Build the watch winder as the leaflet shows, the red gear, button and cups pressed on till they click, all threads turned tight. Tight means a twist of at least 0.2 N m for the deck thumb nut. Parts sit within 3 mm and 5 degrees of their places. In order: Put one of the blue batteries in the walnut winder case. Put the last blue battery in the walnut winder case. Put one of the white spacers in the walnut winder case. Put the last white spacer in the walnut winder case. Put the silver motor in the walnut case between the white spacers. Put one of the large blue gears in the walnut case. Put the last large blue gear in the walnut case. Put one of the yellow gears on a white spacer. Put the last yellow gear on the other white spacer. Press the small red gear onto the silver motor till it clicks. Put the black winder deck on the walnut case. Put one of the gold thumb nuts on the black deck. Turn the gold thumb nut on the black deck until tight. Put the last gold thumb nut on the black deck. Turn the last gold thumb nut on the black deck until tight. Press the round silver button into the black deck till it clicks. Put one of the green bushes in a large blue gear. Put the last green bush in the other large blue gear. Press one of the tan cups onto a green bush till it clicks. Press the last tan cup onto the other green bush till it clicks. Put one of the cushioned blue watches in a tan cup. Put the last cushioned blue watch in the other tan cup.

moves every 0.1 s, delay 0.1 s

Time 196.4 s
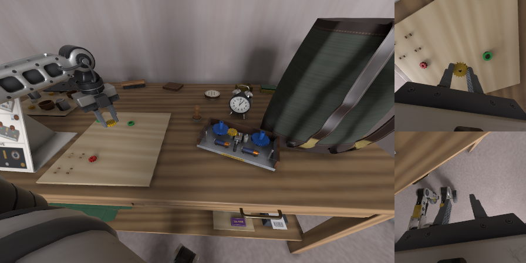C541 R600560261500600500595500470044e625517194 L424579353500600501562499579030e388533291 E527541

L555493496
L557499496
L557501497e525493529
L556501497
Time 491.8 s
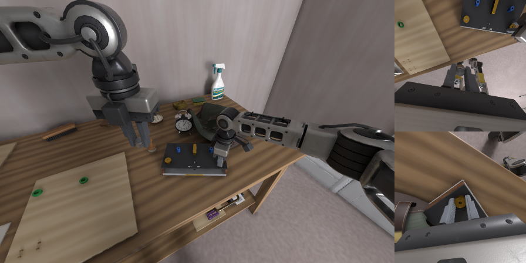C540 R527619341500600500461500408024e580552294 L469560309500600500599500489020e399509289 E506540

R500499500500500500510
hold
R501500500500496500500
R501501500500475500500e500496501
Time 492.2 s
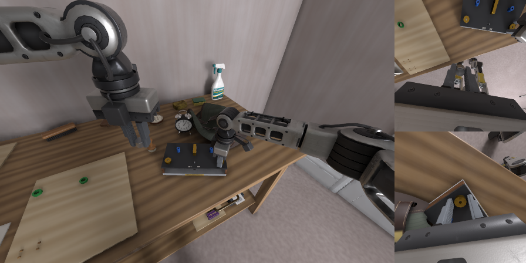C540 R527619341500600500461500408034e580551294 L469560309500600500599500489020e399509289 E506540

R500501499500452500500
R499500499500441500500
R499500500500440500500e500495501
R500500500500440500500
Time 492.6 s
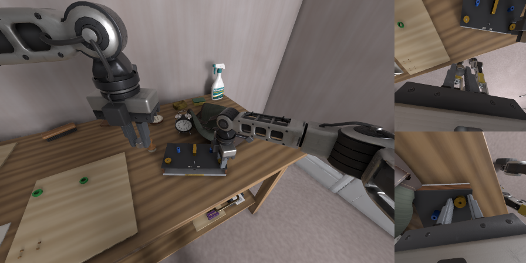C540 R527619341500600500529500404034e580550295 L469561309500600500599500489020e399509289 E506540

R501500500500439500500
R500500500500439500500e500496501
R500500500500440500500
R500500500500440500500
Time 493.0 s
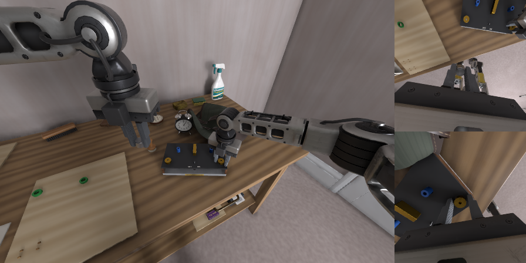C540 R527619341500600500593500462034e580548295 L469560309500600500599500489020e399509289 E506540

R500500500500439500500e499497501
R500500500500439500500
R500499500500439500500
R500500500500440500500e498496502
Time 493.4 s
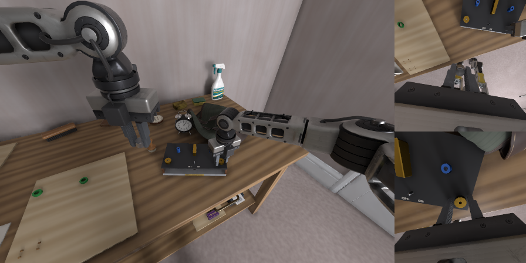C540 R527619341500600500587500549034e580547295 L469560309500600500599500489020e399509289 E506540

R500500500500440500500
R500500500500439500500
R500500500500439500500
R500500500500439500500e499497501
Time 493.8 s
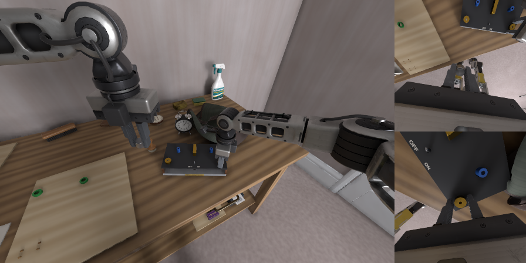C540 R527619341500600500516500599034e580547296 L469561309500600500599500489020e399509289 E506540

R500500500500439500500
R500500500501440500500
R500500500501440500500e500497501
R500500500500439500500
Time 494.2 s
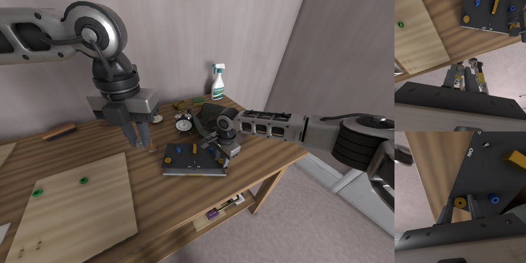C540 R527619341500600500433500574034e580546296 L469560309500600500599500489020e399509289 E506540

R500499501500439500500
R500500500500440500500e500498500
R501501500500444500500
R500501500500464500500
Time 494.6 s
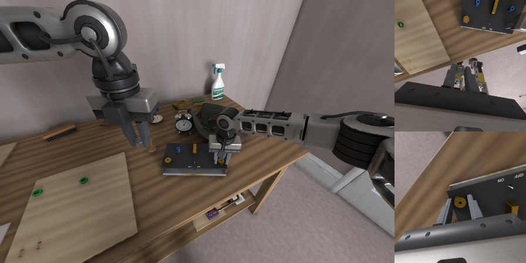C540 R527619341500600500400500495034e580545296 L469560309500600500599500489020e399509289 E506540

R500501500500486500466
hold
R500500500
hold
R500500500500505500500
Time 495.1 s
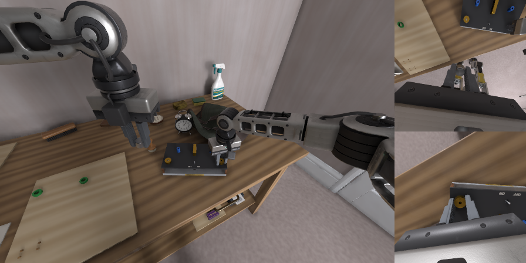C540 R527620341500600500404500473025e580545296 L469560309500600500599500489020e399509289 E506540

R500500500500524500500
R500500500500545500500e500499500
R500500500500555500500
R500500500500557500500
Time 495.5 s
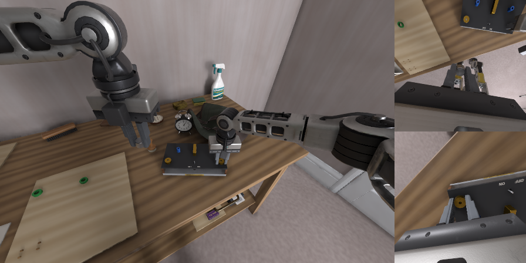C540 R527620341500600500400500507025e580545296 L469560309500600500599500489020e399509289 E506540

R500500500500557500500e500501500
R500500500500557500500
R500500500500557500500
R500500500500557500500e500501500
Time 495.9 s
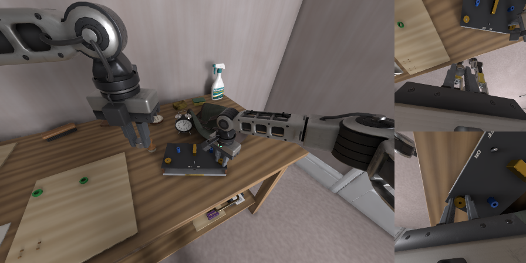C540 R527620341500600500439500579025e580546296 L469561309500600500599500489020e399509289 E506540

R500500500500557500500
R500500500500557500500
R500500500500557500500e501501499
R500500500500557500500
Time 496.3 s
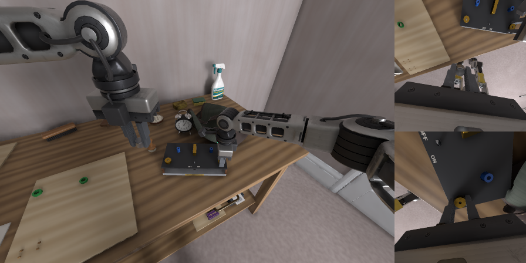C540 R527620341500600500518500598025e580547296 L469560309500600500599500489020e399509289 E506540

R500499500500557500500
R500499500500558500500e500501500
R500499500500558500500
R500499500500557500500
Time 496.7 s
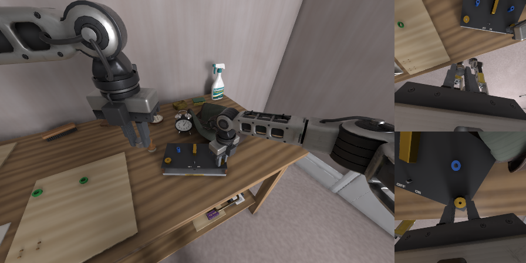C540 R527620341500600500586500551024e580547295 L469560309500600500599500489020e399509289 E506540

R500499500500557500500e501501499
R500499500500557500500
R500499500500557500500
R500499500500557500500e500501500
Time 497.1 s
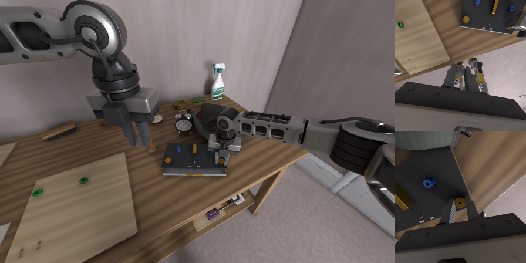C540 R527620341500600500595500470024e580548295 L469560309500600500599500489020e399509289 E506540

R500499500500557500500
R500499500500554500500
R500499500500534500500
R500499500500513500500
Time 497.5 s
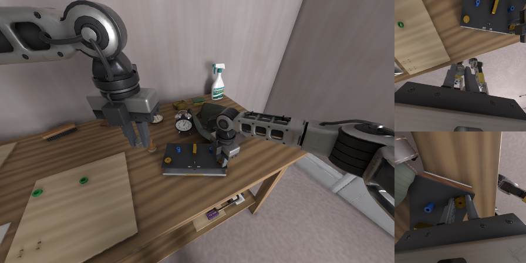C540 R527620341500600500543500410024e580550295 L469560309500600500599500489020e399509289 E506540

hold
hold
R500499500500515500500
R500499500500528500500e500499500
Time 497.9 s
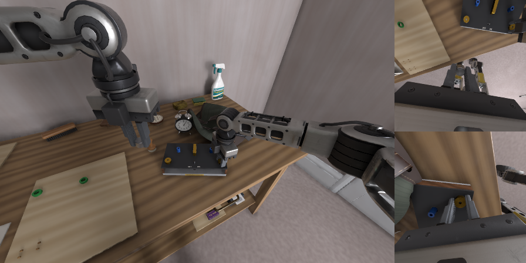C540 R527620341500600500532500405024e580550295 L469560309500600500599500489020e399509289 E506540

R500499500500522500500
R500499500500509500500
hold
hold
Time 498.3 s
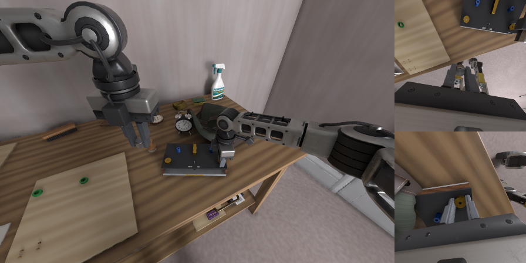C540 R527620341500600500506500400024e580550295 L469561309500600500599500489020e399509289 E506540

R500499500500510500500
R500499500500517500500
R500499500500513500500
hold
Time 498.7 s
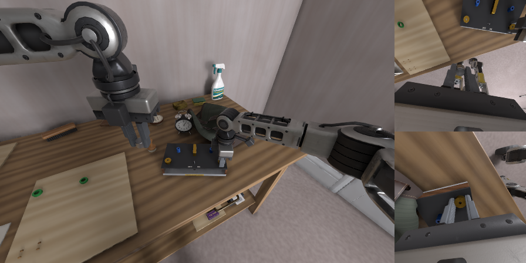C540 R527620341500600500495500400024e580551295 L469561309500600500599500489020e399509289 E506540

hold
R500499500500502500510
hold
hold
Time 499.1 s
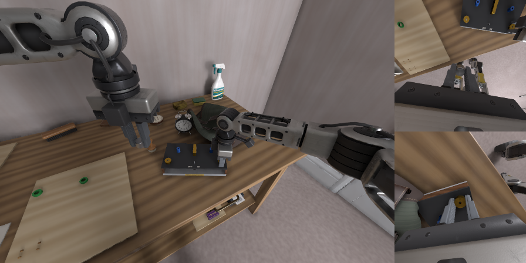C540 R527620341500600500490500400032e580551295 L469561309500600500599500489020e399509289 E506540

hold
R500499500
R500492500
R501483499500499500500
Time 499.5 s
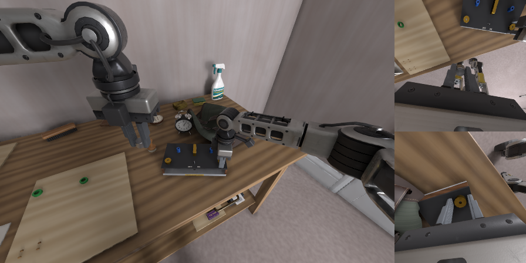C540 R527619341500600500489500401034e580551295 L469561309500600500599500489020e399509289 E506540

R505473492500495500500
R510465484500490500500e523480495 L501501500
R515461476500485500500e529476492 L504505503
R518460471500481500500 L508511508500499500500
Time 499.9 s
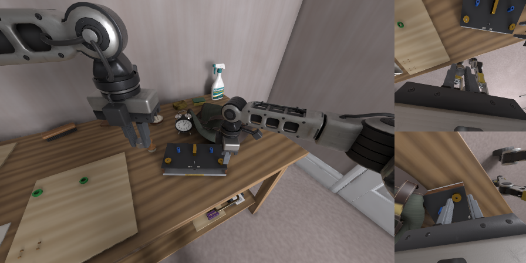C540 R530606337500600501499501400034e586545294 L469561309500600500599500489020e400509289 E506540

R520460469499480500500 L515521516
R521460468499479500500 L520529522500498500500
R520460468499479499500 L524534525500498500500
R520459468499479499500 L525535526501498500500
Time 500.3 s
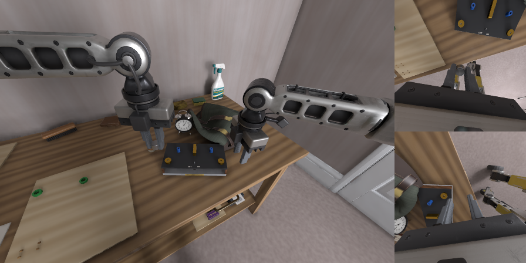C540 R538589323500600501529501404034e599536288 L476571317500600499600500492020e406512295 E506540

R520459468499479500500 L525536527501498500500e529513520
R520460468500480500500 L526536527501497500500e529514518
R520461469500480500500 L526536527e531517517
R518463471499481500500 L525537527501498499500e532518515
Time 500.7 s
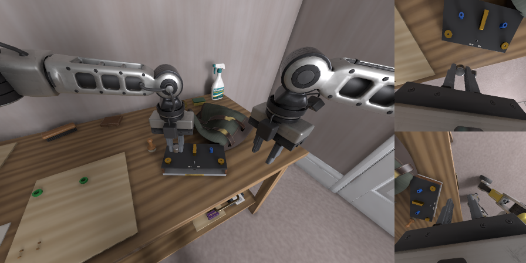C540 R547572310500600501556501417034e610529279 L487586328500600499600500495020e418518304 E506540

R514471477499485499500 L525537526501497499500e532522513
R509481485499490499500 L523538525e533523511
R504491493 L518540519500499500500e526525507
L511539512e518523504
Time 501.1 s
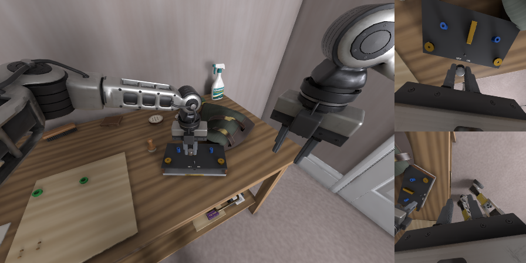C540 R552561301500600501571500430034e615524272 L497603339500600500600500498020e432527310 E506540

R500500500 L505529506
L502517502
L500508500
L500505500
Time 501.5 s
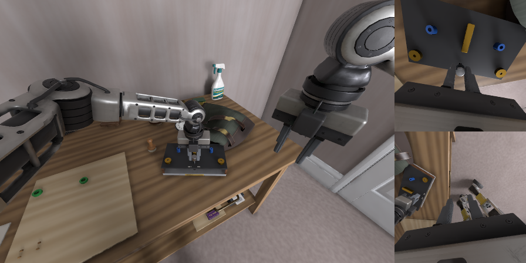C540 R552560301500600500571500430034e616524272 L499614341500600500600500498020e438535311 E506540

L500503500
L500502500
hold
hold
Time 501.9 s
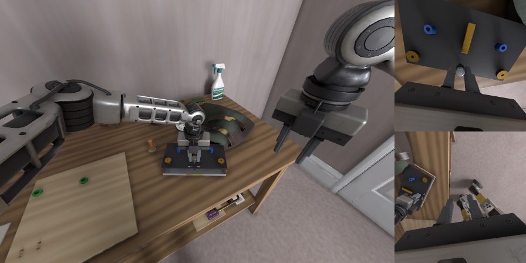C540 R552561301500600500571500430034e616524272 L499615341500600500600500498020e438536311 E506540

hold
hold
hold
R500501500
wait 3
L500503500
L500507500
